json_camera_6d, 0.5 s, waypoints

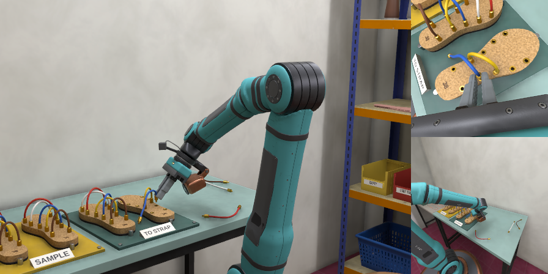R -147 184 1782, -58 81 -7, -39 -20 90, 10. Camera 627, 1 -98 -21
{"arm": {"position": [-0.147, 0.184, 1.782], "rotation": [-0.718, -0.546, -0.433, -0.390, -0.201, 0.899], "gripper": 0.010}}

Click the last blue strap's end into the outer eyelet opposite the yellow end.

{"arm": {"position": [-0.148, 0.198, 1.785], "rotation": [-0.720, -0.539, -0.437, -0.391, -0.204, 0.897], "gripper": 0.000}}
